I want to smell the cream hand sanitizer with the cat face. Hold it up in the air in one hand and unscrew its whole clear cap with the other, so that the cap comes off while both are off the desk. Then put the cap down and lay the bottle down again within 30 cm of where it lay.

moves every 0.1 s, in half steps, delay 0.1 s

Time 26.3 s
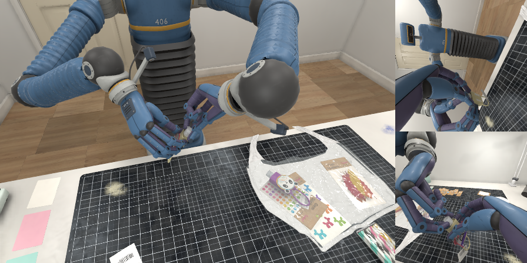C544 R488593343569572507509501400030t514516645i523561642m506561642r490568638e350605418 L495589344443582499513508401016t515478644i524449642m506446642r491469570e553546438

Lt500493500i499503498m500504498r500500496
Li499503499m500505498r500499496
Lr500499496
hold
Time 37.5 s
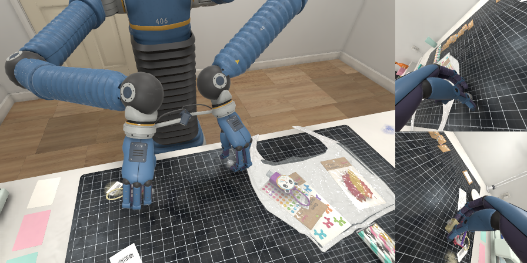C544 R467617321480598504506505400030t515516644i523561642m506560642r490568637e370579406 L522626352500600500438500579036t515486644i523435642m507434642r491468570e583524458

R529512509e531520497 L513436517500506500500t500510499i500490500m500490500e517474517
R529518509 L520424527500510500500t500511499i500490500m500489500e528464535
R527522509 L526416537500514500500t500507499i500493500e538462546
R524522508 L532412548500518500500t500503500e548466555
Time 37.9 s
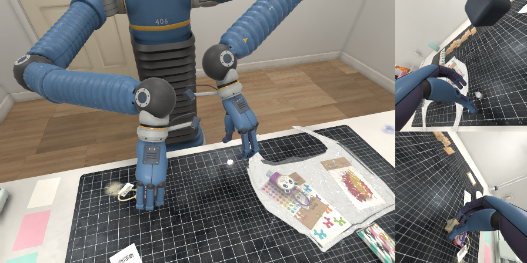C544 R472621322480598504506505400030t515516644i523561642m506560642r490568637e373582406 L525613356500600500443500582058t515497644i523424642m507423642r491468570e587518463

R517524506t501532499i498485495 L534416553500522500500t500499500e555472563
R510520505 L536428551500520500500e552480562
R506514504 L532440546500518500500e543484554
R503512501 L522460537502514499500
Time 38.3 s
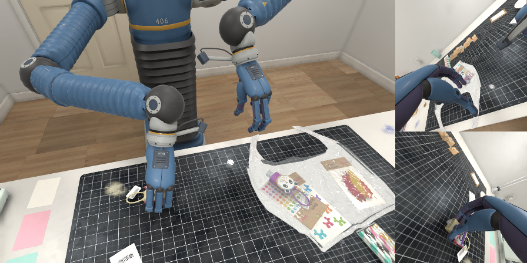C544 R476626323480598504506505400030t515516644i523561642m506561642r490568637e376584406 L532597366500600500455500589061t515497643i523422642m507421642r491468570e599510477

R501508502 L513472523502508499500
R499508503 L506486511500504500500
R498504501
R498500501
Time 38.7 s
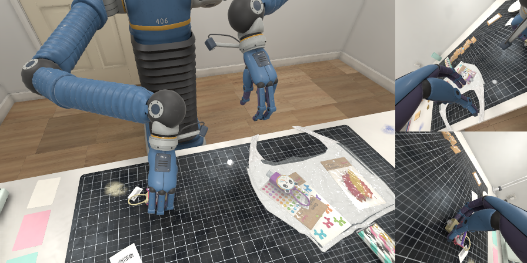C544 R476628323480598504507505400030t515516644i523561642m506561642r490568637e377586406 L535593370500600500461500592061t515497643i523422642m507421642r491468570e604509484

Rt501526500i498487496m500491496r500497500
R499498503t500510501i499495499m500496499r500499500
R498500501t500499500i500501500m500501500r500500499 L499496503
Rr500500499
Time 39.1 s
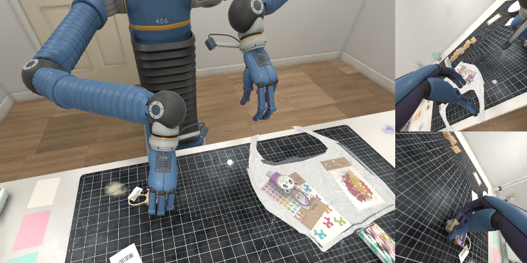C544 R476629323480598504506505400032t514514644i523562643m506561643r490569637e377586406 L535593370500600500461500592061t515497643i523422642m507421642r491468570e605509485

Rr500501500
R499498503t501500500i500501500m500501500r500501500
Rt500498500i500503500m500503500r500503500
Rt500494499i500508499m500508499r500506500
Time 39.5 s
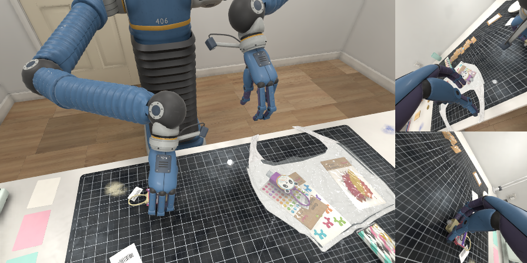C544 R476629323480598504506505400036t515512644i523564643m506563643r489571637e377586406 L536593370500600500461500592061t515497643i523422642m507421642r491468570e605509485

Rt500489499i500513500m500515499r500509500
Rt500489499i500513500m500514500r500510500
Rt500489498i500511500m500512500r500511500
Rt500495499m500506500r500506500
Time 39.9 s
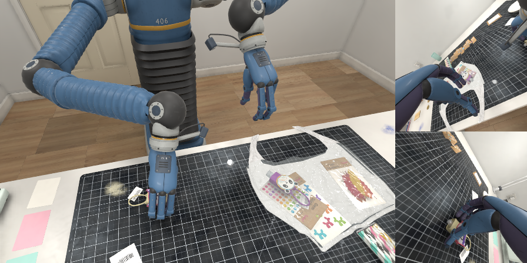C544 R476629323480598504506505400063t514501643i523579642m506580642r489583637e377586406 L536593370500600500461500592061t515497643i523422642m507421642r491468570e605509485

R498496501r500502500
Rt500501500r500499500
Rt500502500r500498500
Rr500498500
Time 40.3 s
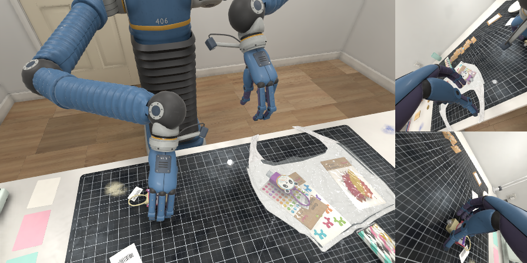C544 R476629323480598504506505400067t515500643i523582642m506582642r489585637e377586406 L536593370500600500461500592061t515497643i523422642m507421642r491468570e605509485

Rr500498500
hold
hold
hold
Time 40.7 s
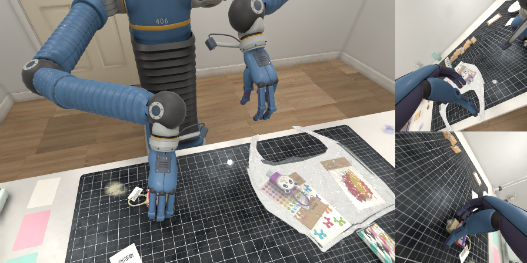C544 R476629323480598504506505400066t515501643i523582642m506582642r489583637e377586406 L536593370500600500461500592061t515497643i523422642m507421642r491468570e605509485

Rt500499500 L496496501
R496496501 L496496499
L496496499
hold
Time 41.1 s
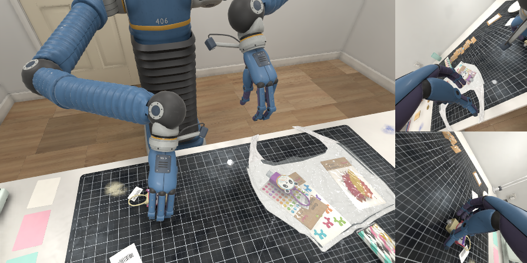C544 R476629323480598504506505400066t515501643i523582642m506582642r489583637e377586406 L535593370500600500461500592061t515497643i523422642m507421642r491468570e604509484

hold
R499492503t500498500i500502500m500501500r500502500
R499484503t500495499i500505500m500505500r500505500
R496470501t500494499i500507500m500506500r500507500
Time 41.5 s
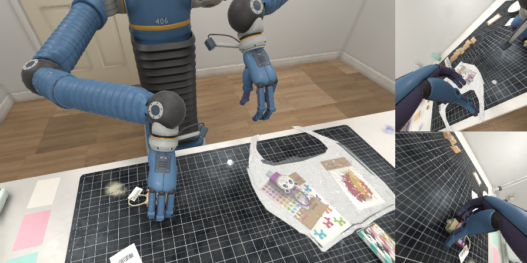C544 R476628323480598504506505400070t515498643i523584642m506584642r489585637e377585406 L535593370500600500461500592061t515497643i523422642m507421642r491468570e604509484

R494458502r500505500
R491446505
R485436512
R474422516e482476498
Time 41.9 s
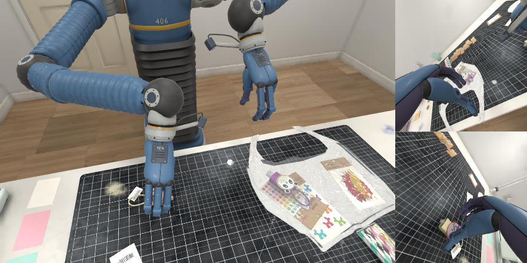C544 R475619324480598503507505400079t514494642i523589642m506588642r489590637e376582406 L535593370500600500461500592061t515497643i523422642m507421642r491468570e604509484

R465414521e475478501
R458424526e468476501
R458434526e465474502
R466456519e475488503
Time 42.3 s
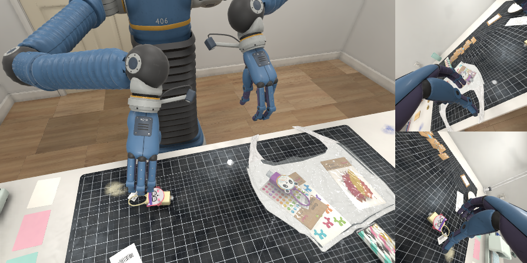C544 R468603328480598503507504400079t514494642i523589642m506588642r489590637e369576406 L535593370500600500461500592061t515497643i523422642m507421642r491468570e604509484

R479472512
R490486508
hold
hold
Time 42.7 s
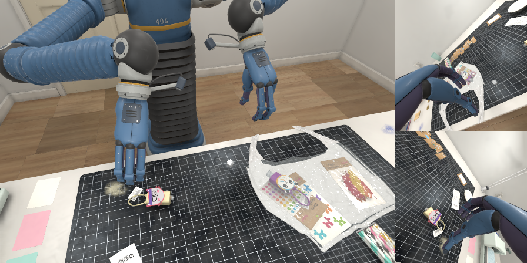C544 R464599331480598504506505400079t514494642i523589642m506588642r489590637e364573406 L535593370500600500461500592061t515497643i523422642m507421642r491468570e604509484

hold
hold
hold
hold
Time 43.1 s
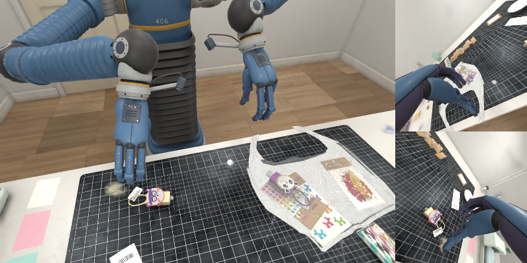C544 R464599331480598504506505400079t514494642i523589642m506588642r489590637e364573406 L535593370500600500461500592061t515497643i523422642m507421642r491468570e604509484

hold
hold
hold
hold
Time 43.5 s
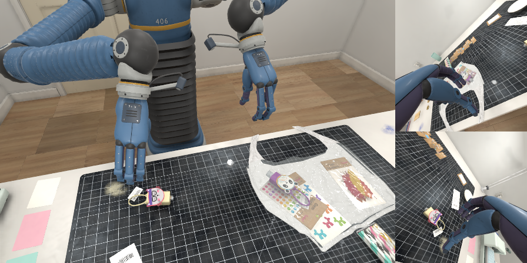C544 R464599331480598504506505400079t514494642i523589642m506588642r489590637e364573406 L535593370500600500461500592061t515497643i523422642m507421642r491468570e604509484

hold
hold
hold
hold
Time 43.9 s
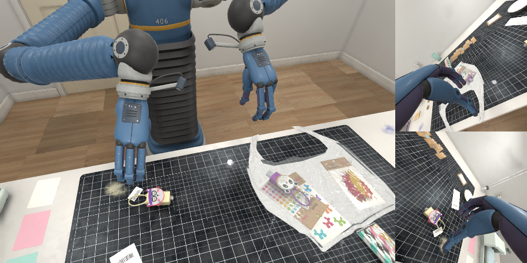C544 R464599331480598504506505400079t514494642i523589642m506588642r489590637e364573406 L535593370500600500461500592061t515497643i523422642m507421642r491468570e604509484

hold
